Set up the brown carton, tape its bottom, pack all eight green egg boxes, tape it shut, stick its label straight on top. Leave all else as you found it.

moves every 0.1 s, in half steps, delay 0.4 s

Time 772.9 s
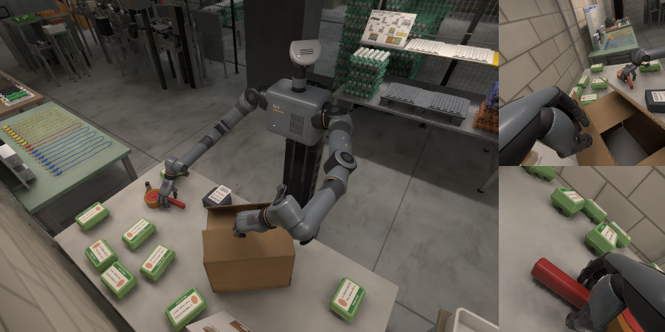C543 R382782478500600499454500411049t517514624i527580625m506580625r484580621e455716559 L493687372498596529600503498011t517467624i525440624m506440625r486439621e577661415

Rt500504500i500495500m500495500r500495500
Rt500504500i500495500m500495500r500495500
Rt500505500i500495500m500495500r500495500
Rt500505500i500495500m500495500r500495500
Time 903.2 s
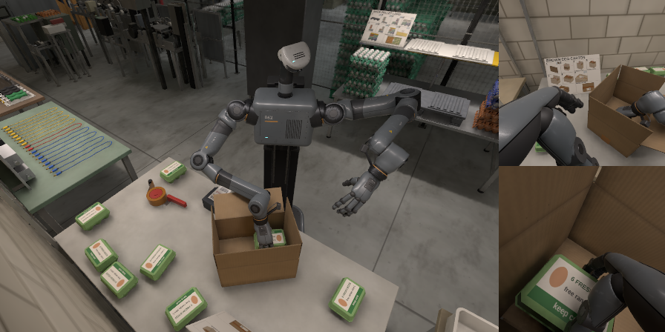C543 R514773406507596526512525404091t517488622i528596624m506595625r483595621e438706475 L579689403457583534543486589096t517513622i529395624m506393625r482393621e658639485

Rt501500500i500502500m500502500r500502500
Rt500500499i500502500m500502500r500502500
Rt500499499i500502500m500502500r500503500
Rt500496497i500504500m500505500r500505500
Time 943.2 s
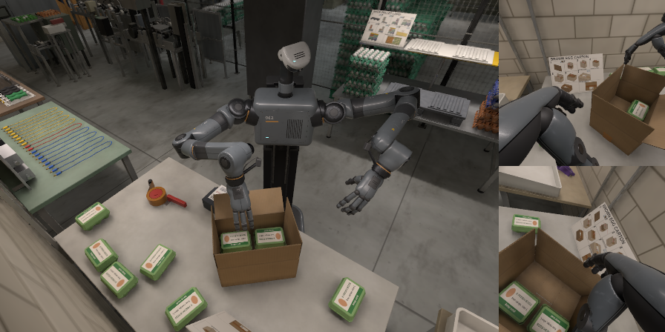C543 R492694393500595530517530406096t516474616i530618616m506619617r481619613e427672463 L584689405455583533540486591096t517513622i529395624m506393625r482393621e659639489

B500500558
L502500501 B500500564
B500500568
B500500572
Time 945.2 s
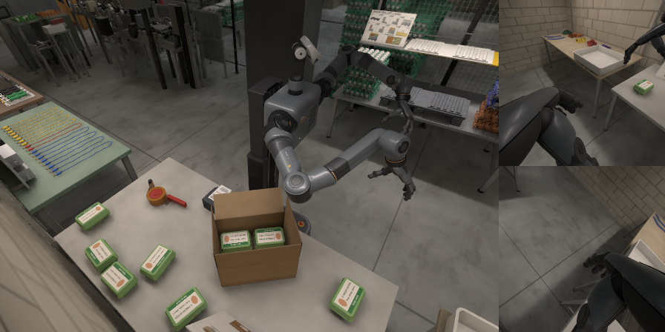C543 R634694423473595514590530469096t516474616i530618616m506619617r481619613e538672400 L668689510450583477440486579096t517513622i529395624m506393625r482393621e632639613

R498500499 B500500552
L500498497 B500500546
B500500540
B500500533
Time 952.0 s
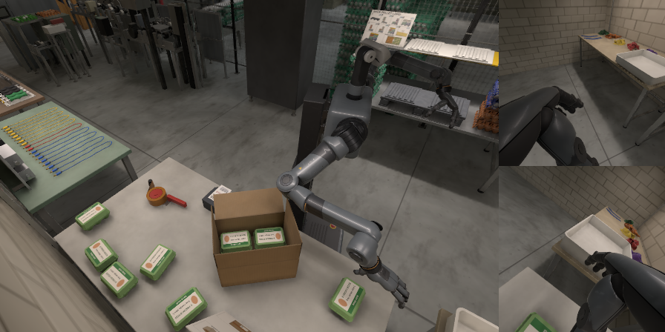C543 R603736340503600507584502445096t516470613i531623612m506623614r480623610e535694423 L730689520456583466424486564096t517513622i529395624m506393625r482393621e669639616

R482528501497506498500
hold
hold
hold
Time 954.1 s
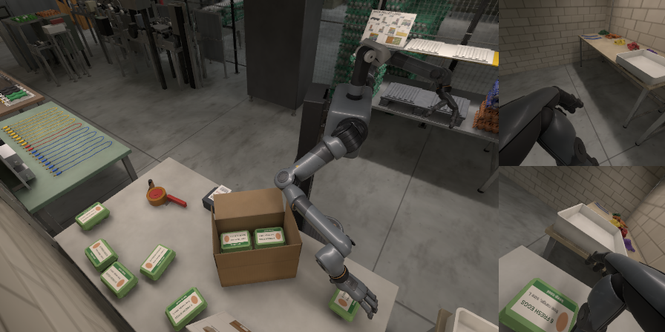C543 R587751339509599505578496437096t516470613i531623612m506623614r480623610e534700434 L730689520456583466424486564096t517513622i529395624m506393625r482393621e669639616

Re508476499 L500466500e500464500
R500500500e508476499 L500466500e500464500
Re508478499 L500466500e500466500
R500500500e508480499 L500470500e500472500
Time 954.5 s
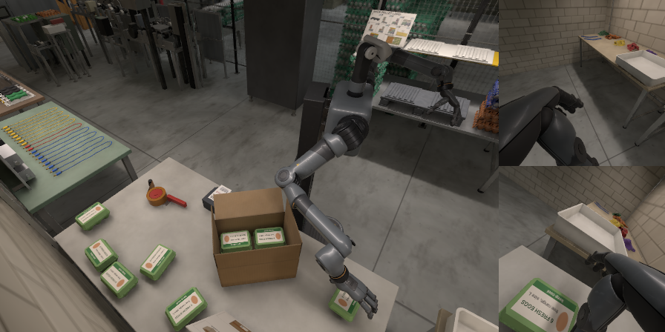C543 R587751339509599505578496437096t516470613i531623612m506623614r480623610e535697434 L730684520456583466424486564096t517513622i529395624m506393625r482393621e669635616

R500498500e507484498 L500478500e500478500
Re503490500 L500486500e500486500
hold
hold
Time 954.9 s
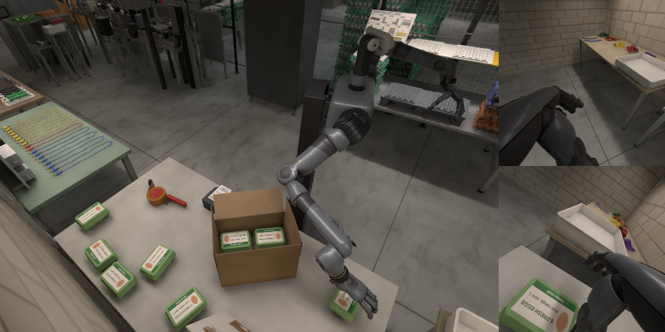C543 R587752339509599505578496437096t516470613i531623612m506623614r480623610e537692434 L730677520456583466424486564096t517513622i529395624m506393625r482393621e669627616

hold
hold
hold
hold
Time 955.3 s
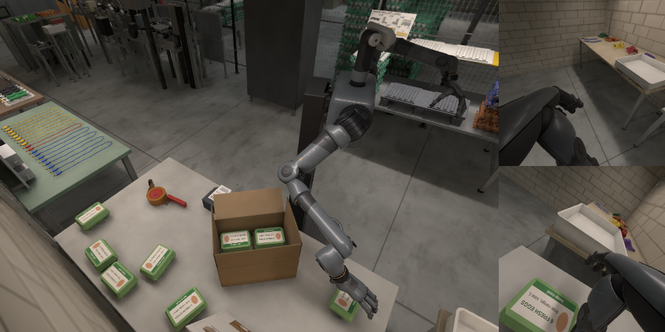C543 R587751339509599505578496437096t516470613i531623612m506623614r480623610e538690434 L730674520456583466424486564096t517513622i529395624m506393625r482393621e669624616

R504522508
R510544517500502500500
R513552522
R513550520
R508556513
R502560504
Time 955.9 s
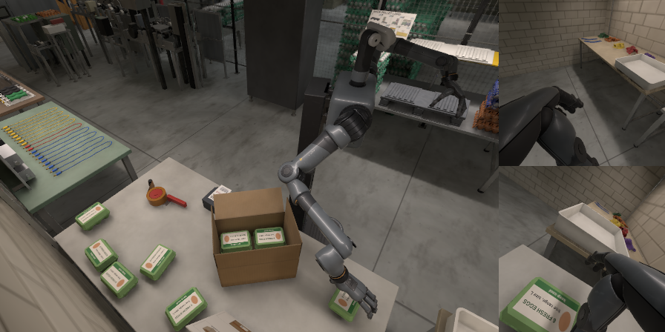C543 R587755340509599505578496437096t516470613i531623612m506623614r480623610e538690434 L730674520456583466424486564096t517513622i529395624m506393625r482393621e669624616

R500564500
R498558499
R500536500
hold
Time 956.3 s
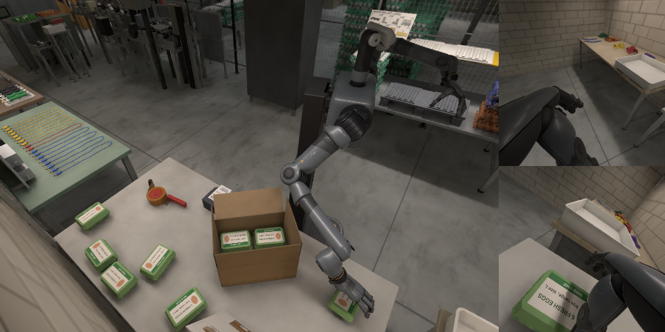C543 R589767344509599505577496437096t516470613i531623612m506623614r480623610e541695436 L730674520456583466424486564096t517513622i529395624m506393625r482393621e669624616

hold
Rt500502502i500498502m500497502r500497502
Rt501510505i499492506m500492506r501492506
Rt501513506i499488508m500488508r501488508
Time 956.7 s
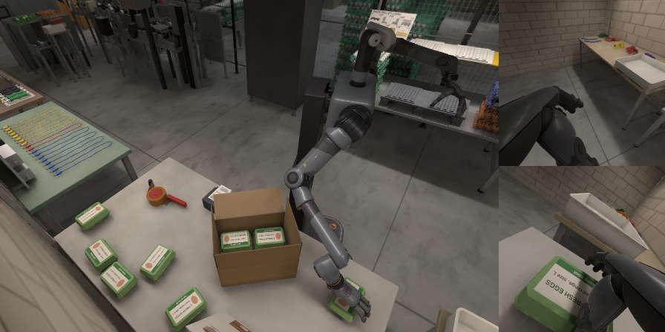C543 R590777343509599505577496437096t516470613i531623612m506623614r480623610e545698435 L730674520456583466424486564096t517513622i529395624m506393625r482393621e669624616

Ri499487508m500488507r501488508
Ri499488506m500488505r501488505
Ri499488505m500489503r501488503
Ri499489503m500490502r501489501
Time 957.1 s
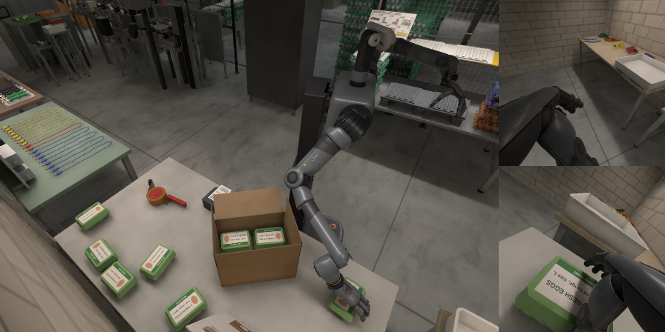C543 R589776344509599505577496437096t517475616i530618616m506619618r481618614e545698435 L730674520456583466424486564096t517513622i529395624m506393625r482393621e669624616

Rt499503501i499492501m500490500r501488500
Rt499506503i499490500m500488500r501488500
Rt499510504m500490500r500499500
Rt500510503i500503500m500494501
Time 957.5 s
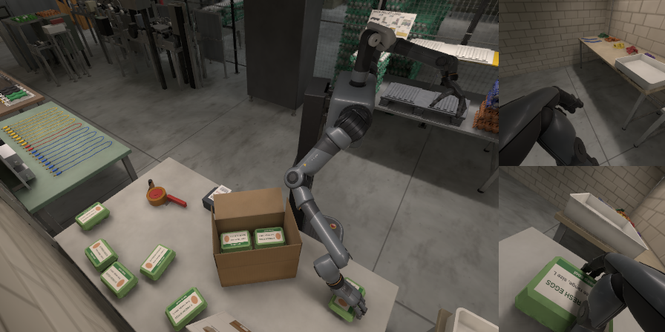C543 R589776344509599505577496437096t518484620i529603624m506604624r482603621e545698435 L730674520456583466424486564096t517513622i529395624m506393625r482393621e669624616

Rt500505501i500498500m500499500r500499500
Rt500515503i499490501m500495500r500498500
Rt500525504i499483501m500490500r500496500
Rt501529504i499484501m500489500r500495500
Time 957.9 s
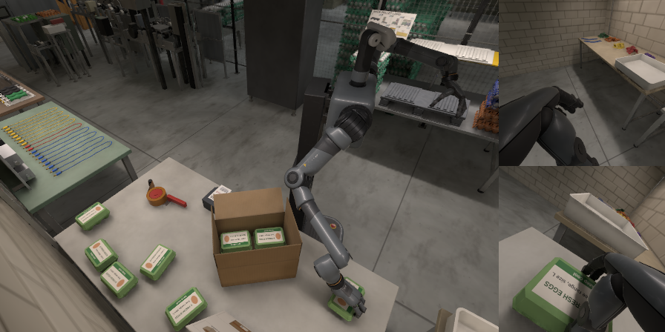C543 R590776343509599505577496437090t517487622i528593625m506593624r483594621e545698435 L730674520456583466424486564096t517513622i529395624m506393625r482393621e669624616

Rt501533504i499480499m500486498
Rr500495500
hold
Rm500487499
R499502502500500500500
hold
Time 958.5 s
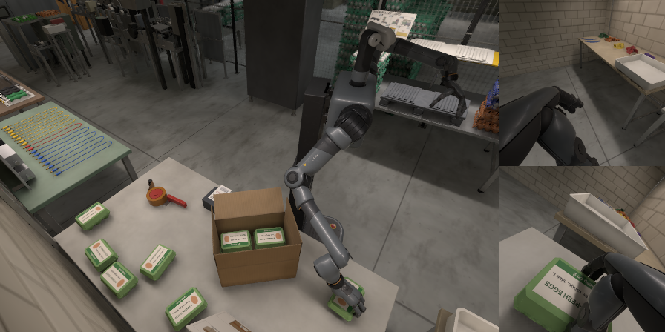C543 R589776344509599505577496437086t516490623i528592625m506593625r483592621e545698435 L730674520456583466424486564096t517513622i529395624m506393625r482393621e669624616

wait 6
R499476502
R506454499501498498500
R544446495508494493500
R580452500514488491500
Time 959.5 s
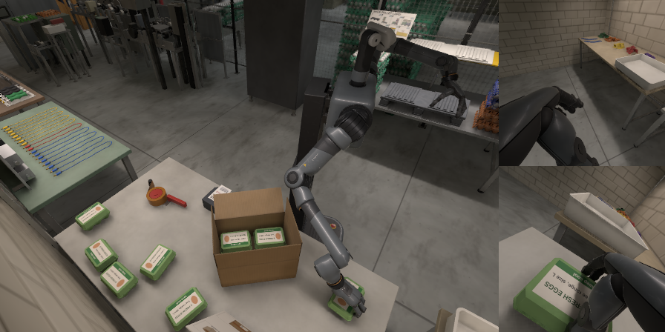C543 R590776344509599505577497436085t516489622i528591625m506592624r483591621e545698435 L730674520456583466424486564096t517513622i529395624m506393625r482393621e669624616

R598454509517484490500
R598454519516484492500 L503502502
R593454533513486492500t503533505i499483500m500488499
R587454541512488494500 L499500502
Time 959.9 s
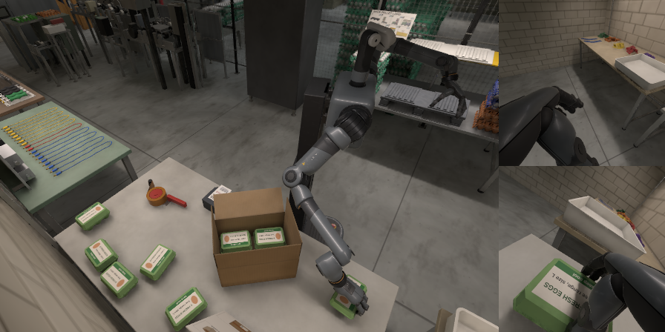C543 R593769344510599508578497438085t516489622i528591625m506591625r483591621e543696434 L729674520456583466424486564096t517513622i529395624m506393625r482393621e670624616

R583452546511488496500
R584452548509488494500t502531504i499481500
R583454550508488496500
R581454552508490499500
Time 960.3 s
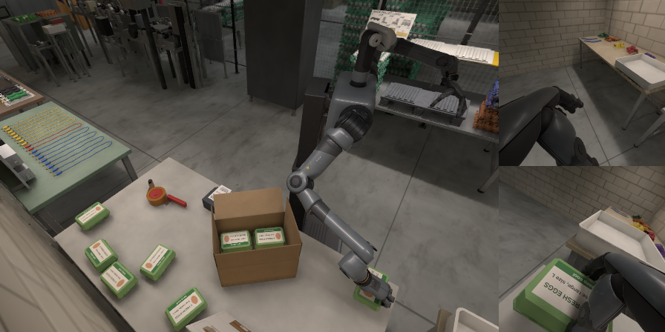C543 R614760348514597521585499447085t516489622i528591625m506592625r483591621e546696427 L730674520456583466424486564096t517513622i529395624m506393625r482393621e669624616

R581454556508490499500
R579454558507490498500
R575454560507490498500
R577452561507490498500
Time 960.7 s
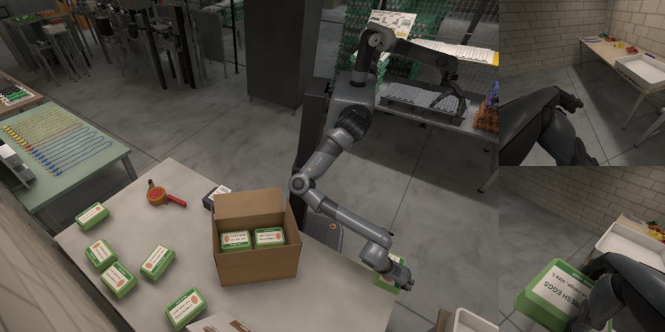C543 R632750359515595529589500455085t517490623i528592625m506592625r483592621e548697425 L730674520456583466424486564096t517513622i529395624m506393625r482393621e669624616

R577454561506490499500
R577456561503490500500
R577456564503490500500
R576454565503490500500
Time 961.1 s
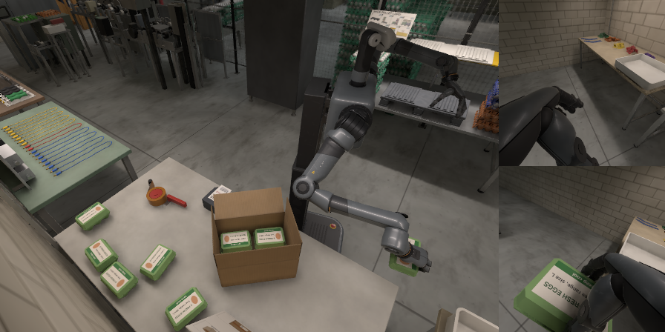C543 R649741372513593535592502462085t517490623i528592625m506592625r483592621e552698421 L730674520456583466424486564096t517513622i529395624m506393625r482393621e669624616

R575454567503490500500
R573456566502490501500
R573458566502490501500e563510473
R575458567500490500500
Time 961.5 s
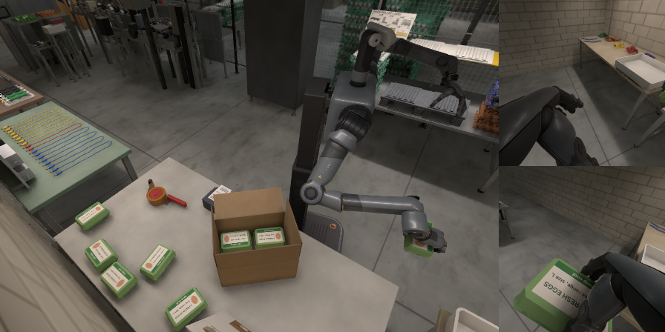C543 R666732386510592538595503469085t517490623i528591625m506592625r483592621e559699415 L730674520456583466424486564096t517513622i529395624m506393625r482393621e669624616

R575458570499490502500t501530504i499481500r500495501 L499500502
R574460568499492502500
R574460568497492500500
R572462570496492502500i499481499r499496500
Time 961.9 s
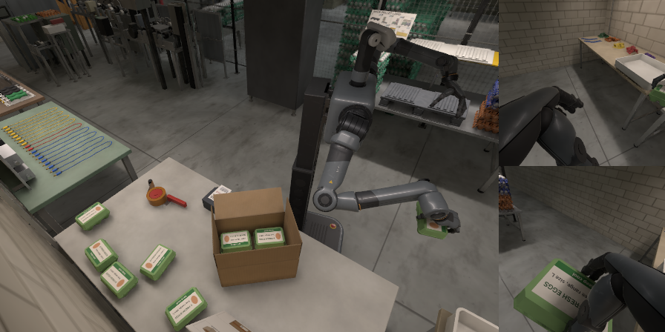C543 R681723401505592540597505476085t517490623i528592625m506592625r483592621e571701409 L730674520456583466424486564096t517513622i529395624m506393625r482393621e669624616

R573462573493492502500
R574464574492492501500
R572464577488492499500
R566462578482494497500
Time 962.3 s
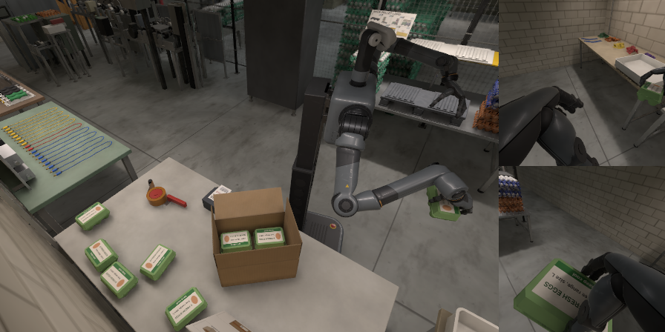C543 R698715416501592538598506483085t517490623i528591625m506592625r483592621e588702403 L730674520456583466424486564096t517513622i529395624m506393625r482393621e669624616

R556454582476498495500
R543448583473500492500
R524450571477502490500
R509458552484502491500
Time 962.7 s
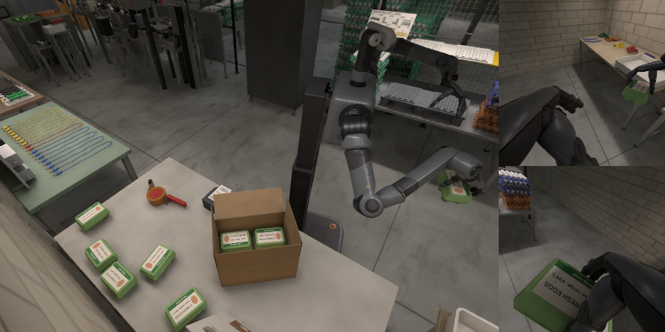C543 R713708432497595531599506489085t517490623i528591625m506592625r483592621e610699402 L730674520456583466424486564096t517513622i529395624m506393625r482393621e669624616

R499474527492502494500t501529504i499482500r499496500
hold
hold
Ri499481500r499496500
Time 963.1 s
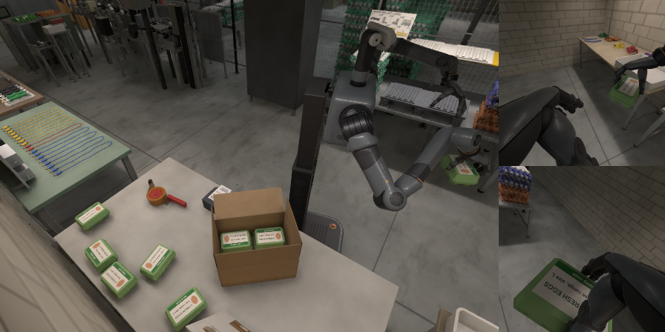C543 R723697450503599512599498488085t517490623i528591625m506592625r483592621e630694406 L730674520456583466424486564096t517513622i529395624m506393625r482393621e669624616

Ri499481500r499496500
Ri499481499r499496500
R499496502i500482499r499496501
Ri500482499r499496501
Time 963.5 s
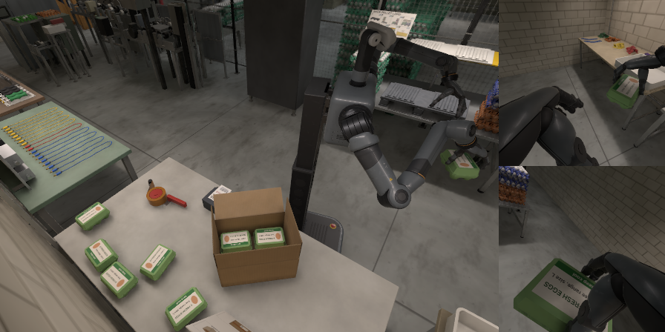C543 R723695452505599509599496487085t517490623i528591625m506592625r483592621e631694406 L730674520456583466424486564096t517513622i529395624m506393625r482393621e669624616

R500490500i500482499r499496500
R500468500i500482500r499497500
R499448502i500482500r499497500
R499438502i500482500r499496500
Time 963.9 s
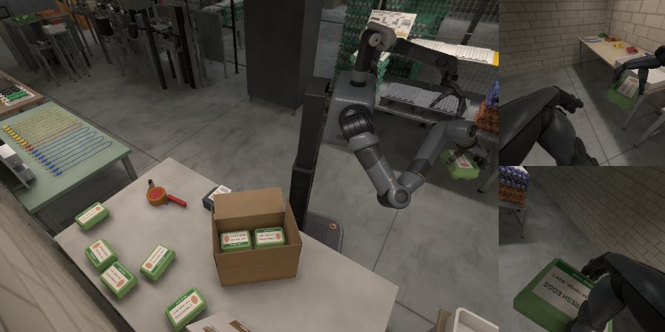C543 R723695452505599510599496487085t517490623i528591625m506592625r483591621e631694406 L730674520456583466424486564096t517513622i529395624m506393625r482393621e669624616

R497446500i500482500r499496500
R498466499i500482500r499496500
Ri500482499r499496500
Ri500482499r499496500
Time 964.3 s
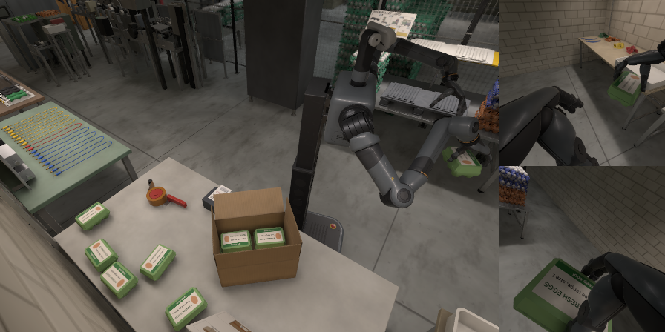C543 R723690451505599510599496487085t517490623i528591625m506592625r483591621e634692406 L730674520456583466424486564096t517513622i529395624m506393625r482393621e669624616

Rt501529504i500482499r499496500
Ri500482500r499496500
Ri500482500r499496500
Ri500482500r499496500
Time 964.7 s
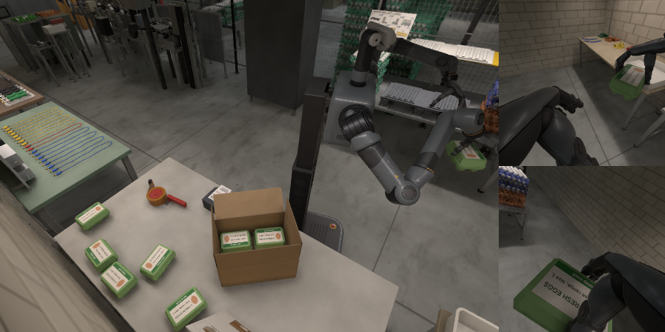C543 R723683452505599510599496487085t517490623i528591625m506592625r483591621e637689406 L730674520456583466424486564096t517513622i529395624m506393625r482393621e669624616

Ri500482500r499496501
Ri500482500r499496501 B498500501
Ri500482500r499496500 B490500506
Rt501528504i500482499r499497500 B478500514
Ri500482499r499497500 B465499523
R484490511i500482499r499497500 B455499530
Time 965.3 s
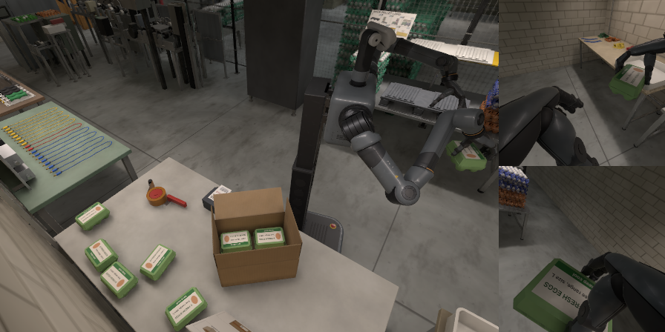C543 R723683452505599510599496487085t517489623i528591625m506592625r483591621e637689406 L730674520456583466424486564096t517513622i529395624m506393625r482393621e669624616

R484490511i500482500r499497500 B446498534
R491492506i500482500r499497500 L491496506 B440498537
Ri500482500r499497500 B437498539
Ri500482500r499496500 B438498537
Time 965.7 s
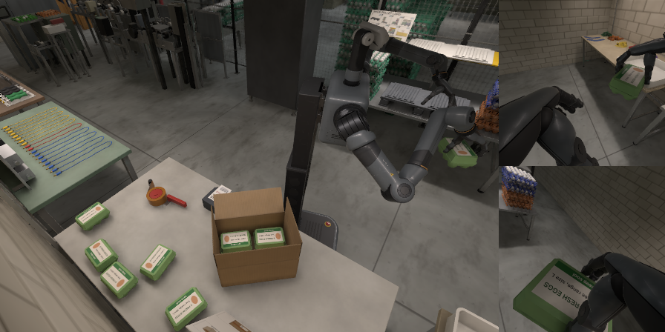C543 R717684461504599510600497492085t516489622i528591625m506592625r483591621e633689411 L720674530457583465421485560096t517513622i529395624m506393625r482393621e657624622

Ri500482500r499496500 B441498536
Ri500482500r499496500 B448498532
Ri500482500r499496500 B457499526
Ri500482500r499496500 B467499519
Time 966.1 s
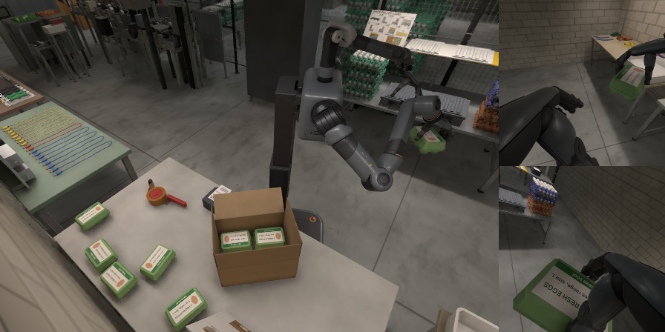C543 R695683484503599510600496504085t516489622i528591625m506591625r483591621e620689423 L691674552462583460415486550096t517513622i529395624m506393625r482393621e620624635

Ri500482499r499496501 B479500512
R508502493i500482499r499496501 L508502493
R509502494i500482499r499497500 L509502494 B499500496
Ri500483500r498498500 B501500490
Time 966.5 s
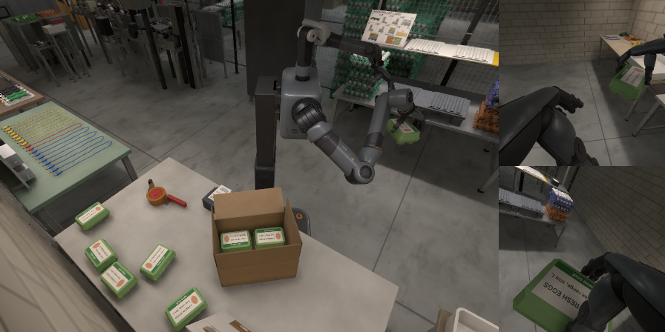C543 R675682500503599510599496514085t516489622i528591625m506591625r483591621e605689434 L663673568467583456410486542096t517513622i529395624m506393625r482393621e581624644

Ri500483500r498498500 B501500483
Ri500483500r498497500 B500500476
Ri500482500r498497500 B500500470
R495494496i500482500r498497500 L495498496 B500500464
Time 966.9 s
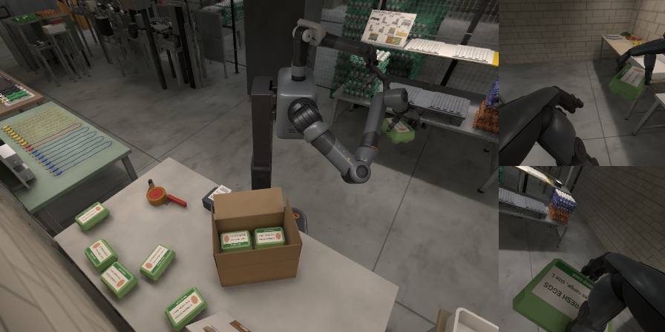C543 R674683500502599510599496514085t516489622i528590625m506591625r483591621e603689434 L662674568467583456410486542096t517513622i529395624m506393625r482393621e578624645

Ri500482500r498497500 B500500458
R502500497i500482499r498497500 B500500452
Ri500482499r498497500 B500500447
Ri500482499r498497500 B500500443
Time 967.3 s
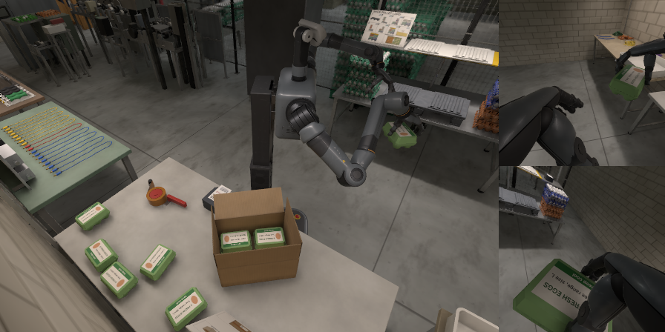C543 R671683490503599510600496506085t516489622i528591625m506591625r483591621e597689430 L665674558463583459414486548096t517513622i529395624m506393625r482393621e586624642

R494494498i500483500r498497500 B500500438
Ri500483500r498497500 B500500433
Ri500483500r498496501 B500500429
Ri500482500r498496501 L500500497 B500500426
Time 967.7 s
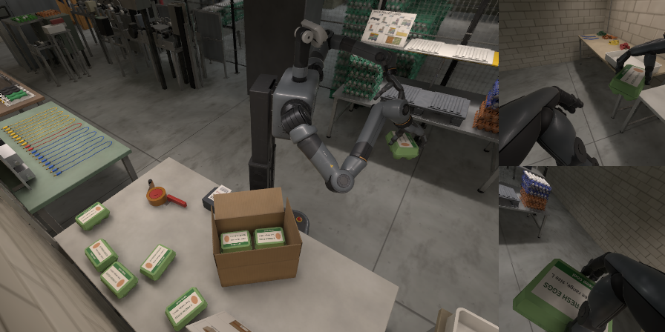C543 R665683470504599510600496491085t516489622i528590625m506591625r483591621e583689422 L669674539457583465422486561096t517513622i529395624m506393625r482393621e603624634

Ri500482500r498497500 B500500422
Rt501528505i500482500r498498500 B500500419
Ri500482499r498498500 B500500417
Ri500483499r498497500 B500500416
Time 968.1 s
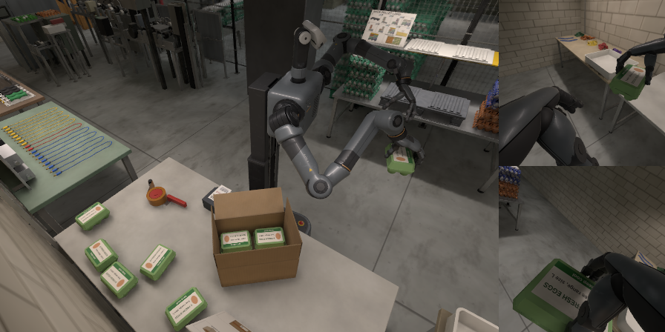C543 R651683445506599509596496471085t516489622i528591625m506591625r483591621e562689416 L669674512451583474436486575096t517513622i529395624m506393625r482393621e623624619

Rt501527505i500482500r498497500 B500500415
Ri500482500r498497500 B500500414
Ri500482500r498497500 B500500415
Ri500482499r498496500 B500500415
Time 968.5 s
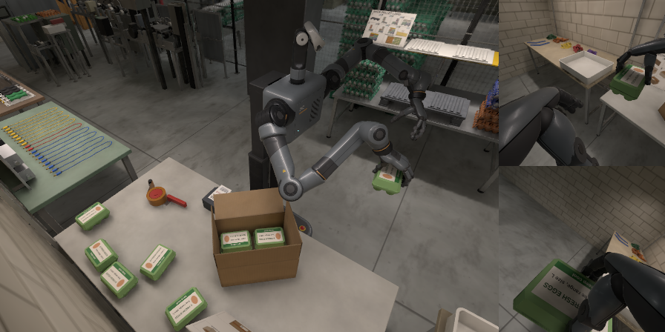C543 R629683420508599507586496449086t516489622i528591625m506592625r483591621e535689413 L663674480446583487456486589096t517513622i529395624m506393625r482393621e644625596

Ri500482499m499487498r498496500 B500500416
Ri500482499m499487498r498496501 B500500417
Ri500482500r498496501 B500500419
Ri501482500r498496500 B500500422
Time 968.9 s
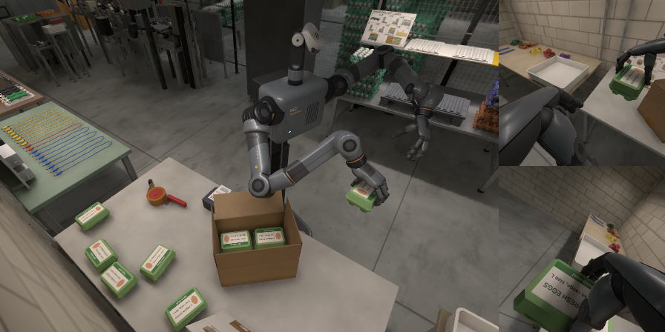C543 R600683401510599505570496429085t517489622i528591625m506592625r483592621e507689418 L648674450445583501480486597096t517513622i529395624m506393625r482393621e659625567

Ri501482500r498498500 B500500425
Ri501482500r498498500 B500500429
Ri501482500r498497500 L500498503 B500500433
Ri501482500r498497500 B500500438
